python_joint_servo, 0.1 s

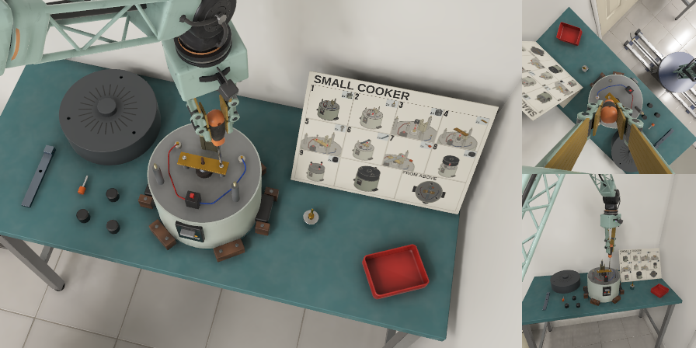R joints 32 36 87 -2 58 111, 731 -454 1124, -2 -2 -100, -61 79 -1, 31. Torso joints 146. Base. Camera 168 -679 2141, 43 10 -90, 24 -97 0
arm.servo_j([0.564, 0.621, 1.516, -0.031, 1.007, 1.941])
arm.gripper.move(0.031)
torso.move(0.146)
base.move(0.000, 0.000, 0.000)

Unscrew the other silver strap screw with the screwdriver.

arm.servo_j([0.563, 0.625, 1.517, -0.031, 1.002, 1.950])
arm.gripper.move(0.000)
